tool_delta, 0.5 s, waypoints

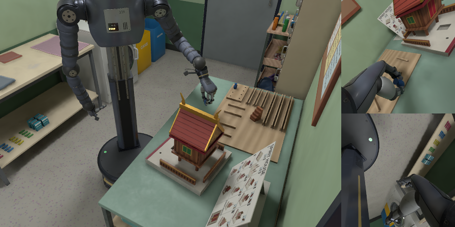R -507 1196 1540, 46 39 80, -70 71 6, 96, tips 15 -12 123, 21 106 124, 4 106 125, -13 107 122, -28 104 102. L 217 888 1236, 4 100 -5, -50 7 86, 16, tips 15 -29 124, 24 -60 126, 6 -61 125, -10 -43 56, -22 -42 51. Base. Camera 1821, 1 62 78, 100 -1 0

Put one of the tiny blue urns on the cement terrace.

R500500500 L678433528500504553486t502484495i498509497m500507497r500500500l500500500
